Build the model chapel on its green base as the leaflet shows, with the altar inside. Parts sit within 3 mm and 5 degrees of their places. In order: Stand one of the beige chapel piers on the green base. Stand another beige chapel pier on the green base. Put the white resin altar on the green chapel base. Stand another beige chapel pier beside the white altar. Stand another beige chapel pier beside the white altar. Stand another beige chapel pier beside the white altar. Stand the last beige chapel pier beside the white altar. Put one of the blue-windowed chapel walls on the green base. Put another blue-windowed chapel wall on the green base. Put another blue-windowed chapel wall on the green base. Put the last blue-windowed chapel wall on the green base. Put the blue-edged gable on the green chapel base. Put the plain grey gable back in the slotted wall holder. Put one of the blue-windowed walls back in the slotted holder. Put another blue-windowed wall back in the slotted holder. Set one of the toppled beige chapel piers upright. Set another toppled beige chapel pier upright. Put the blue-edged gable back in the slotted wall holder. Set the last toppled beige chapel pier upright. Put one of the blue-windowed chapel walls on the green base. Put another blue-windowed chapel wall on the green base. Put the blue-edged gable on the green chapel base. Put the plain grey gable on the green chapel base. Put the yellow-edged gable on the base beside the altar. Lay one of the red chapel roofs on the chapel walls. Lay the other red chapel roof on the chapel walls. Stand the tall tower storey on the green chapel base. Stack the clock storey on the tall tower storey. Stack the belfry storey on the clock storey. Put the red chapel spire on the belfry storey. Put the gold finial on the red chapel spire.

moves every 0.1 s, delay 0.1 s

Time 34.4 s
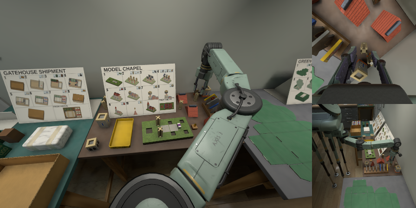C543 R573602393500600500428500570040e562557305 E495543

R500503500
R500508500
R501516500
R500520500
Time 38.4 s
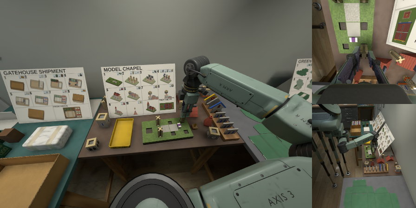C543 R538602342500600499487501599021e582550263 E495543

R500503500
R500502500
R500501500
hold
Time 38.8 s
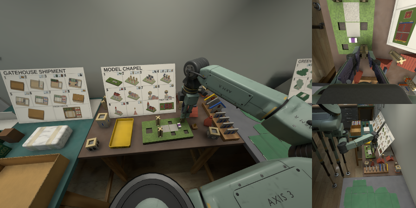C543 R538604342500600500487500599021e582551263 E495543

hold
hold
R500498500501500500500
R500496499501500501500
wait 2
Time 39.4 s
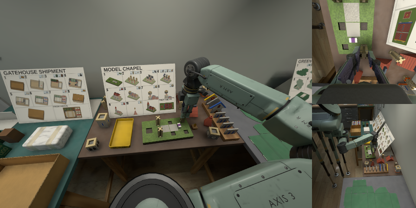C543 R538603341499600501487499599021e582551263 E495543

R500503500
R500505500
R500506500
R500506500
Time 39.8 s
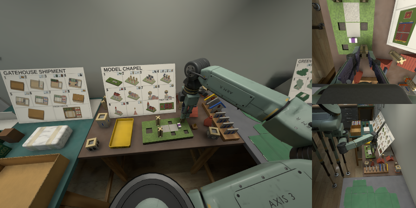C543 R538604341499600500487499599021e582551262 E495543

hold
hold
R501501500500500500510
hold
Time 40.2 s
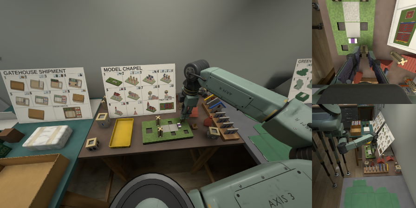C543 R538605341499600501487499599021e583552262 E495543

hold
hold
hold
R500495500
R500487500
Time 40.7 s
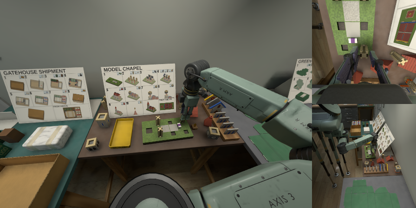C543 R538605341499600501487499599031e583552262 E495543

R500476501
R500471504500501500508
R501478519500507500500
R503491535500514500500
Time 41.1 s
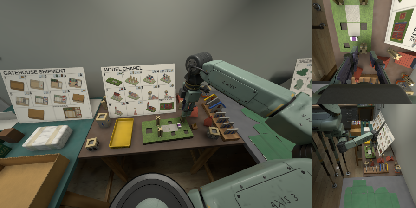C543 R538597342499600501487499599032e581548263 E495543

R505502545499518500500
R505505547499519500500e486500539
R505507546500518499500e485503539
R504508543501517499500
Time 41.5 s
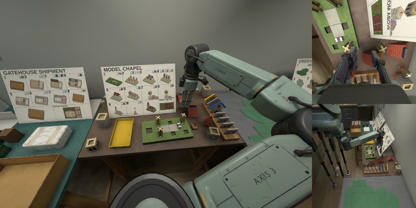C543 R540595358499600499510501600039e576546276 E495543

R503509531501513499500
R502509518501509499500
R501509509
R501508505
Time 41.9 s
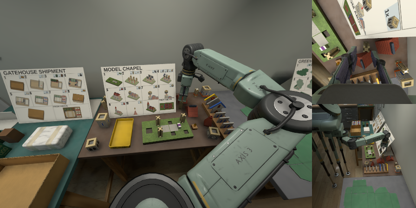C543 R541599371500600499528501596039e571547287 E495543

R500507502
R500504501
R500502500
R500501500
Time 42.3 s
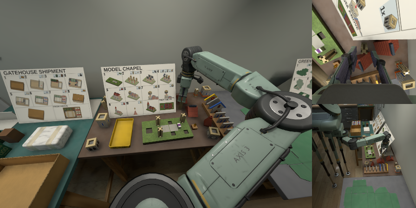C543 R541601373500600500530500596039e571548288 E495543

hold
hold
R500504500500501500500
R501509500
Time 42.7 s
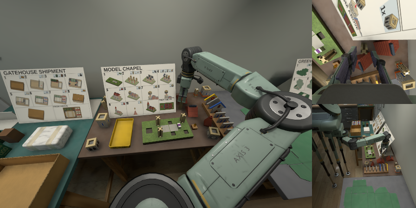C543 R541602373500600500530500595039e571548288 E495543

R501516500
R500520500
R500518499
R500513499
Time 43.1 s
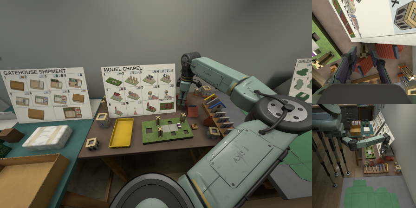C543 R541608373500600500530500595039e572551288 E495543

R500508500
hold
R500501500
R500500500500500500461
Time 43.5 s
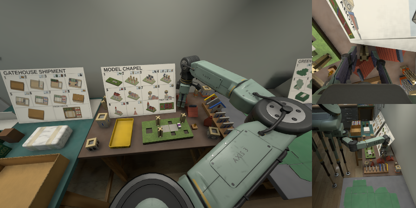C543 R542611373500600500530500595039e573552288 E495543

hold
R500501500
hold
hold
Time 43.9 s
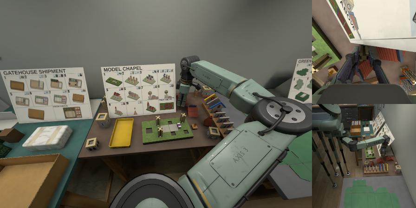C543 R542611373500600500530500595022e573552288 E495543

R500500500
hold
hold
R500494500
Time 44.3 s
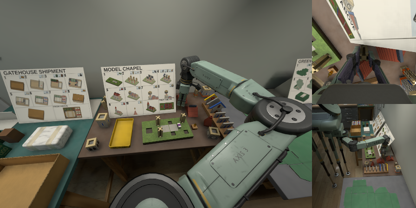C543 R542611373500600500530500595021e573552288 E495543

R500487500
R500475500
R499464500
R498454497
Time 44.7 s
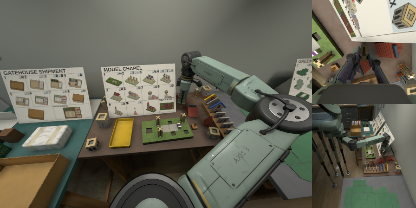C543 R542604373500600500530500595021e572550287 E495543

R495451493500499500500
R488461480499493500500
R480474467499487500500e505490481
R475487458500483500500
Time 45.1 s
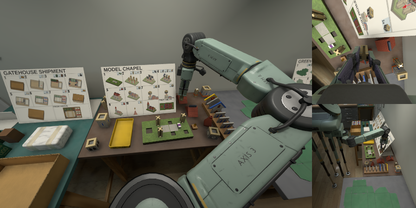C543 R538587367500600500524500597021e570541285 E495543

R472496454499482501500
R472505453499482501500
R473513455499483501500
R478523463499486500500
